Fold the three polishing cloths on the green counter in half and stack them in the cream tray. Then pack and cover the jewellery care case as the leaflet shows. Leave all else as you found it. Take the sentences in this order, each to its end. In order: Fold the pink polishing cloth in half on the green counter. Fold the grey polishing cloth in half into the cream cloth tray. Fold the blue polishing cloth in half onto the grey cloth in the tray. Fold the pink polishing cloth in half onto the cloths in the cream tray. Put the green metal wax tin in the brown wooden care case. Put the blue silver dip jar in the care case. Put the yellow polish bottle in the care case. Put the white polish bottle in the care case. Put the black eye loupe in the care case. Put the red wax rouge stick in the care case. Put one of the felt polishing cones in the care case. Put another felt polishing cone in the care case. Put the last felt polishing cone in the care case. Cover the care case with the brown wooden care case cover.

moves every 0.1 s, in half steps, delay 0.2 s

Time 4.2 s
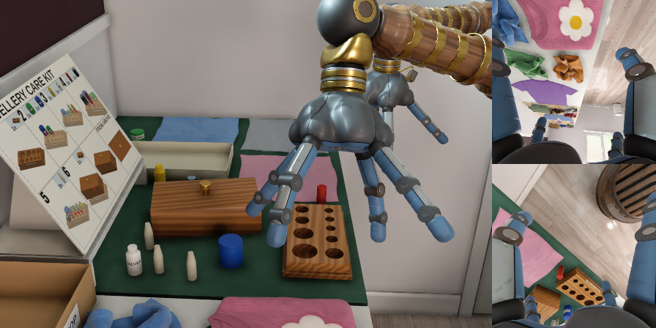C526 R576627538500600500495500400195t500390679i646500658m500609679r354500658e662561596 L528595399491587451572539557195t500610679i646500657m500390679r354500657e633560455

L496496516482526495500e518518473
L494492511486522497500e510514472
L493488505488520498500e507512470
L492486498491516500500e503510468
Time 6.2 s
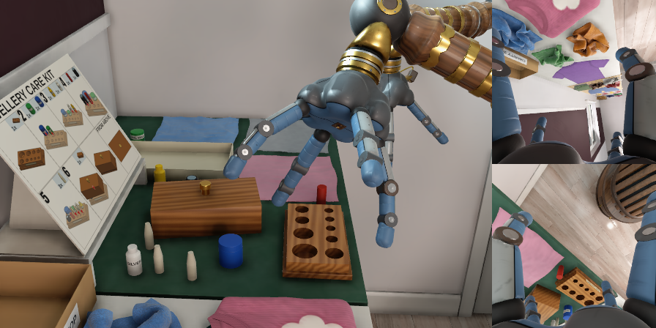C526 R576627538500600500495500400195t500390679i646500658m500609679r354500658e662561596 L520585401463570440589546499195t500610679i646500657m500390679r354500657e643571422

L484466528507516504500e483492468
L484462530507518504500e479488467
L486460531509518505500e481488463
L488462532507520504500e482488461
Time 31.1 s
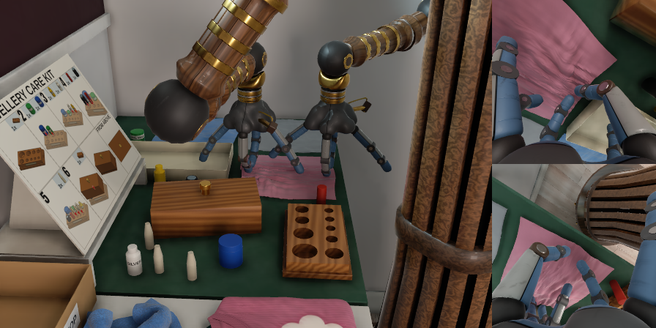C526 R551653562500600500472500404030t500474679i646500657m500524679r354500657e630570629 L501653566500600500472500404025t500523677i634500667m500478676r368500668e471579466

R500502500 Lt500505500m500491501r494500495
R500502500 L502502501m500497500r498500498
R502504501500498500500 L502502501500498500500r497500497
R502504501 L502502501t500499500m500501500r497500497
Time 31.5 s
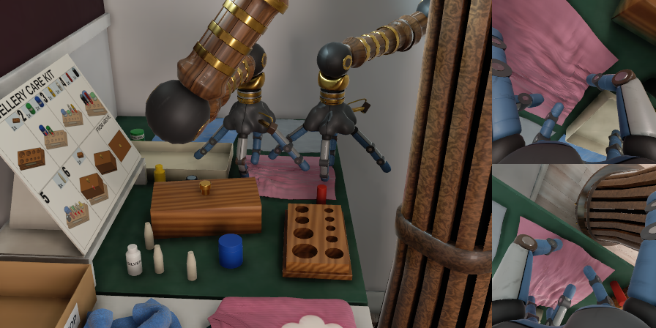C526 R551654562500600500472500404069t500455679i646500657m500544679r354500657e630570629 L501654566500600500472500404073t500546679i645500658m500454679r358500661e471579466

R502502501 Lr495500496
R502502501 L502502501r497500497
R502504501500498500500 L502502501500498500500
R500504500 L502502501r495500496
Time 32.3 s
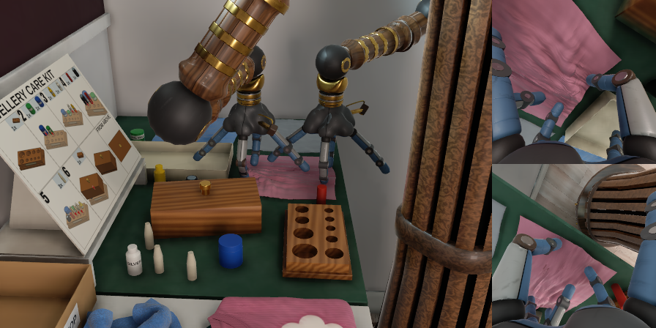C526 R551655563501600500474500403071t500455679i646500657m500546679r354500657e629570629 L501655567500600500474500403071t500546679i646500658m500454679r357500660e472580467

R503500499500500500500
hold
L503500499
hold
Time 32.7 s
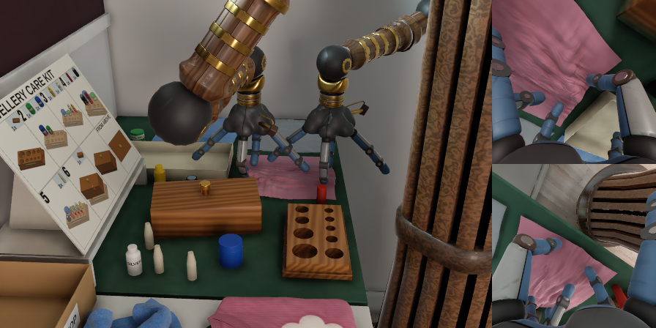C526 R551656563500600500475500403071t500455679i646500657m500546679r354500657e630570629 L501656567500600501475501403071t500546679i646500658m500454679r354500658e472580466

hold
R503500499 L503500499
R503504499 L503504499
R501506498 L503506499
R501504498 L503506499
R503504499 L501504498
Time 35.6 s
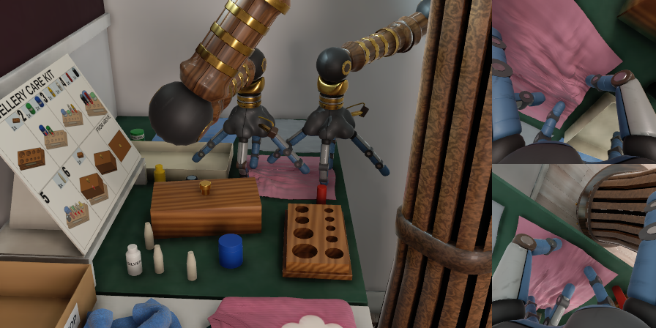C526 R551657563500600500475500403063t500458678i645500658m500540677r355500658e629570629 L501657566500600500475500403056t500540677i645500659m500464676r355500659e472580467

R503498499
Rt500480509 Lt500509504
Rt500490503 Lt500508503m500495502
Rt500495501m500506501 Lt500508503m500496501
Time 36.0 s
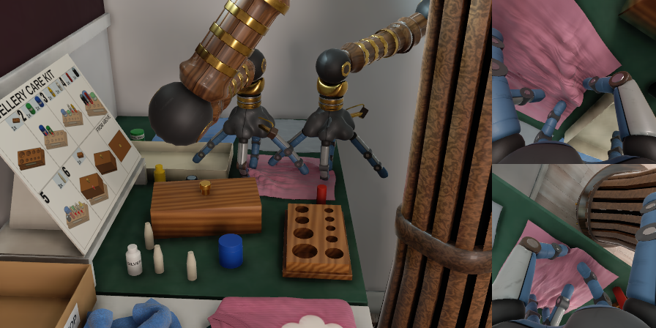C526 R550658563500600500475500403032t500470674i643500660m500522671r357500660e629570629 L501657567500600500475500403054t500537676i644500659m500463677r355500659e472580466

Rt500495500m500505501 Lt500509503m500496501
Rt500497500m500503501 Lt500506502m500497501
R503504499t500503500i501500499m500496499r499500499 Lt500499500i500500501m500506499
Rt500515495i498500502m500480492r502500502 L501506498t500488496i496500504m500520493r505500504
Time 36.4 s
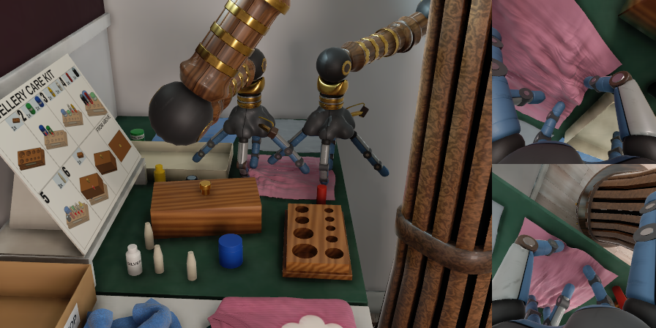C526 R551657563500600500475500403060t500460678i645500659m500540678r355500659e630570629 L501657567500600500475500403061t500539678i646500658m500459678r355500658e472580467

R503506499t500526489i495500505m500465482r505500505 Lt500479491i492500506m500532485r508500506
Rt500529485i491500507m500462477r509500507 Lt500478490i492500506m500529485r508500506
Rt500488506i504500497m500517508r496500497 Lt500490496i492500506m500512495r508500506
R500500500 L503500499t500519508i507500494m500475512r493500494
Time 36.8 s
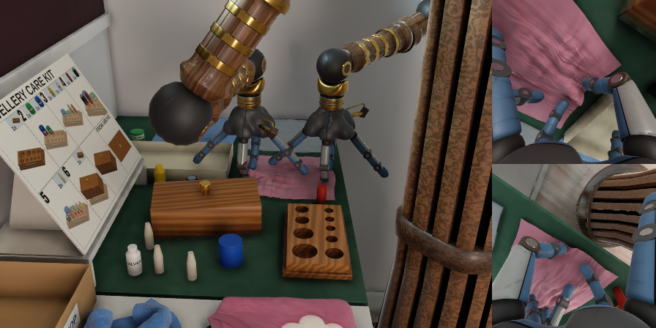C526 R551658563500600500475500403031t500473673i642500661m500523671r358500661e630570629 L501658566500600500475500403034t500529674i642500661m500475673r359500661e472580467

R503500499t500477511 L503498499t500522510i508500494
Rt500487505 Li508500493r491500493
Rt500489503m500509503 Lm500490503
Rt500489502m500509503 Lt500508502i501500499m500493503
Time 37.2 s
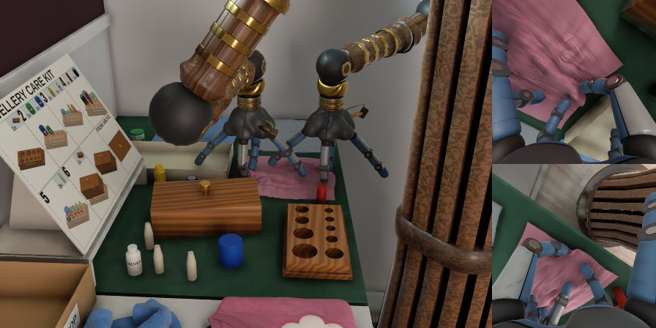C526 R551657563500600500475500403045t500468676i645500659m500533676r355500659e630570628 L501658567500600500475500403040t500530675i642500660m500470676r358500660e472580467

Rt500488502m500510503 Lt500509501m500493502
Rt500494502m500506503 Lt500505502m500496502
Rt500504499i498500502m500493498r502500502 L501504498t500498500i499500502m500505499r502500501
Rt500517494i493500506m500476489r507500506 L501506498t500485495i495500505m500521491r506500505
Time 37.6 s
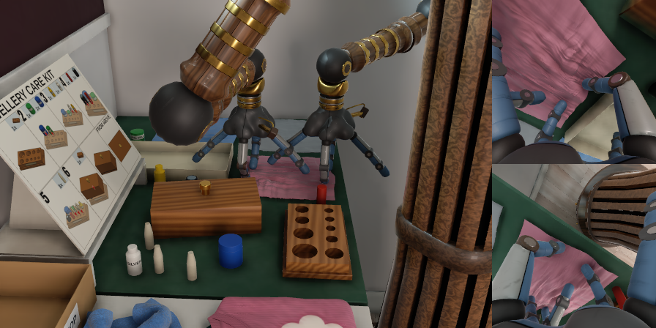C526 R551657563500600500475500403053t500462676i646500658m500535677r354500658e630570629 L501657567500600500475500403052t500536676i646500657m500464677r354500657e472580467

Rt500528487m500461477 Lt500475488i493500506m500536480r508500506
Rt500526487i492500506m500466479r508500506 Lt500473486i491500508m500534478r508500506
Rt500486508i505500495m500522511r495500495 Lt500513507i499500500m500481509r495500496
Ri507500494m500533518r493500494 Lt500523513i507500494m500468518r493500495
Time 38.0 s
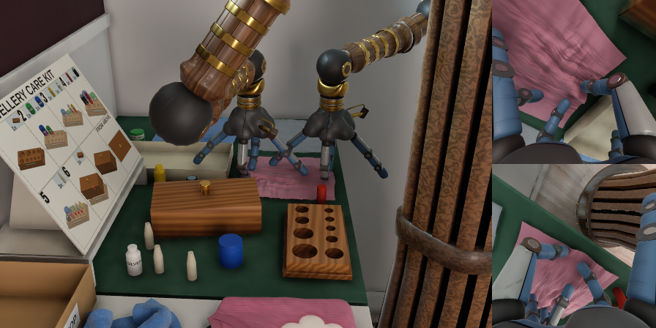C526 R551658563500600500475500403017t500478671i641500662m500514667r359500662e630570629 L501658567500600500475500403021t500524672i642500661m500482670r359500661e472580467

Rm500532516 Lt500523512i508500493m500467517r493500494
Rt500489504m500514505 Lt500514505m500486505
Rt500491502m500508503 Lt500511503m500490503
Rm500507503 Lt500511502m500491503r495500496
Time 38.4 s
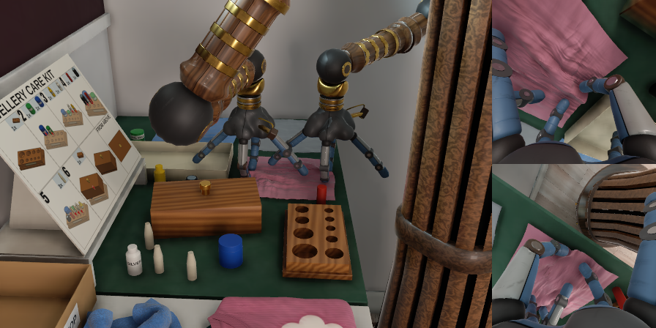C526 R551658563500600500475500403040t500471676i645500658m500530676r355500658e630570628 L501658567500600501475501403039t500529676i644500659m500470676r354500658e472580467

Rt500490502m500508504 Lt500512503m500491503r495500496
Rt500494502m500505502 Lt500502501i499500501m500501500r496500496
Rt500507498i497500503m500489496r503500503 Lt500488496i494500505m500519492r501500501
R503506499t500520492i493500506m500473486r507500506 Lt500476489i493500506m500534480r506500505
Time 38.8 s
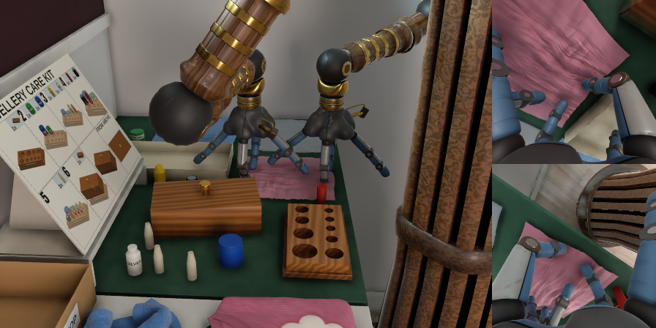C526 R551657563500600500475500403047t500466676i646500658m500532677r354500658e630570629 L501658567500600500475500403047t500534676i646500657m500468677r356500660e472580467

Rt500528485i492500506m500461475r508500506 Lt500473486i492500506m500537476r508500506
Rt500522488i492500506m500469480r508500506 Lt500483491i492500506m500522486r508500506
R502500501t500483510i506500495m500524514r494500495 L503500499t500520512i506500495m500471517r494500495
R503498499t500479513 L503498499i509500493m500469518
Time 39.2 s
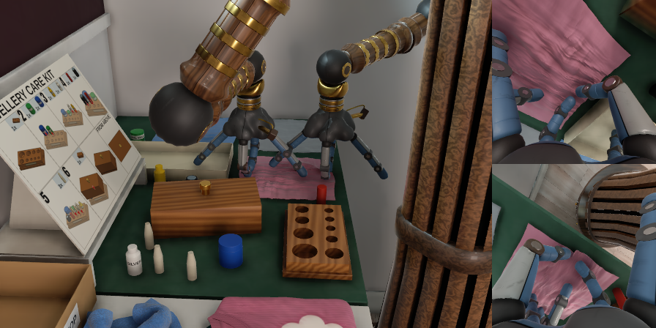C526 R551658563500600500475500403006t500483669i640500663m500509665r360500663e630571628 L501658567500600500475500403000t500513667i640500663m500496661r360500663e472580467

Rt500480510 Lt500518509m500471516
Rm500513505 Lt500512504
Rt500492503m500510504 Lt500509503m500490504r499500499
Rt500491502m500511504 Lt500509502m500489504
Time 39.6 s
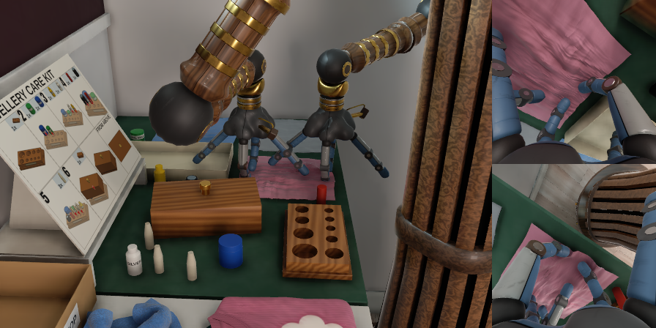C526 R551658563500600500475500403030t500475675i644500659m500524675r356500659e630570629 L501658567500600500475501403030t500525675i644500659m500475675r355500659e472580467

Rt500490501m500511504 Lt500510502m501488504
Rt500491502m499512505 Lt500510503m501486505
Rt500493502m499513505 Lt500509503m501485505
Rm499514505 Lt500508504m500484506
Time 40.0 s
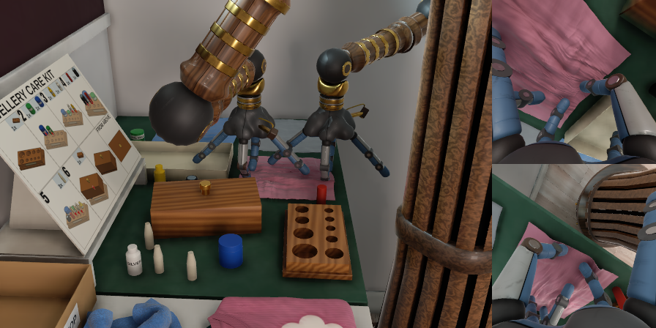C526 R551658563500600500475500403040t500469676i646500658m500528676r354500658e630570629 L501658567500600500475500403036t500530675i646500657m500473676r355500659e472580467

Rt500495503m499515505 Lm500483506
Rm499516506 Lm500481506
R501502498t500495504m499517506 L501500498t500509505m500480507
R501496498m499518506 L501494498m501480507
R503490499m499518506 L503490499m501481506
R504490497 L503488499
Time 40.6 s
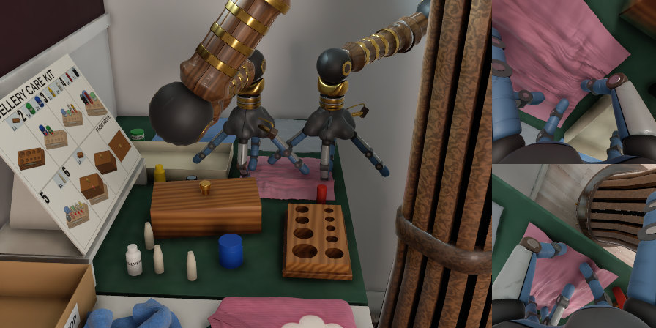C526 R551657563500600500475500403043t500467677i646500658m500530677r354500658e630570629 L501657567500600501475501403042t500532676i646500657m500470677r356500659e472580467

R502492496t500501500 Lt500499500
Rt500503499m500496499 Lt500495499m499506498r498500498
Rm500489497 Lm499512497
Rt500502499m500488496 Lt500496499m499513497
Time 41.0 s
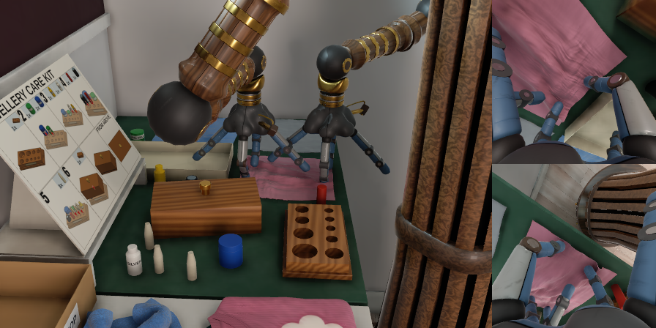C526 R551655563500600500475500403064t500463680i646500658m499547683r354500658e630570629 L501655567500600500475500403067t500539680i646500657m501452683r356500659e472580466

hold
Rt500495500m500502498 Lt500505499m500498498
Rt500489500m500510499 Lt500511500m500491499
Rt500484500m500515500 L500498500t500516500m500485499
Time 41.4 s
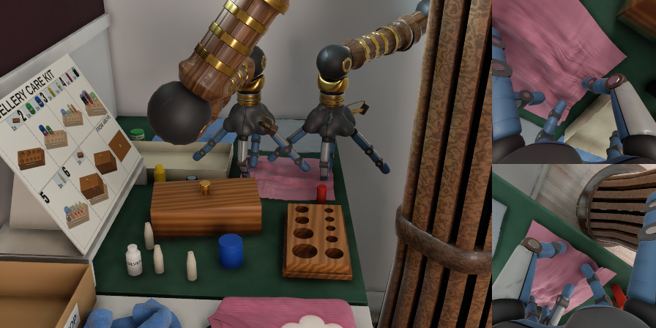C526 R551655563500600500475500403050t500466679i646500658m500536679r354500658e630570629 L501655567500600500475500403050t500534679i646500657m500464680r356500659e472580466

R502500496500502500500t500483500m500518500 L500498500500502500500t500517500m500482500
R500500496t500483500m500518500 L501498498t500518500m500481500
Rt500483500m500519500 Lt500518500m500481500
R499498497500502500500t500482500m500519500 L501498498500502500500t500518500m500481500
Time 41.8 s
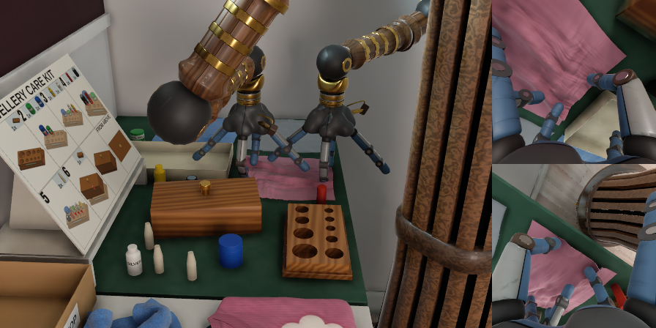C526 R551655563500600500475500403074t500452679i646500658m500546679r354500658e629570629 L501655567500600500475500403073t500547679i646500657m500454679r356500659e472580467

R498498495t500486500m501515500 Lt500513500m500485500
R498500495500502500500m501512500 L501500498500502500500
R498500495m500505500 L499500497t500503500
R500498496500502500500 L499498497499502502500
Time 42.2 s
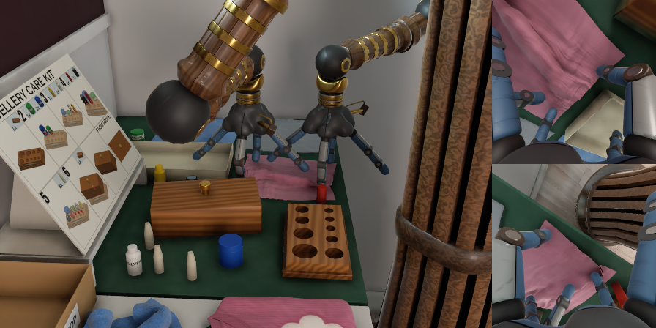C526 R550655562500600500473500404118t500430679i646500658m499568679r354500658e629571628 L500655567500600500473500404118t500570679i646500657m500431679r356500659e471579466

R500498496
R500500496500502500500 L501498498500502500500
R498500495 L501498498500504500500
R498498495502502501500
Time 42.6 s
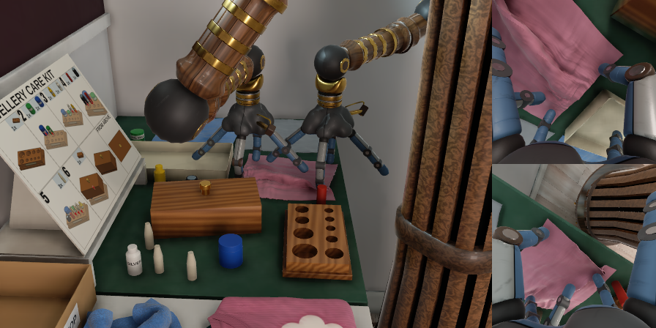C526 R549655561500600500472500404130t500425679i646500658m500575679r354500658e628571627 L500655566500600500472500404129t500574679i646500657m500425679r356500659e471579467

L501500498
R499500497499502502500 L501500498500502500500
R497500496 L501498498
R500500496500502500500 L501498498500502500500
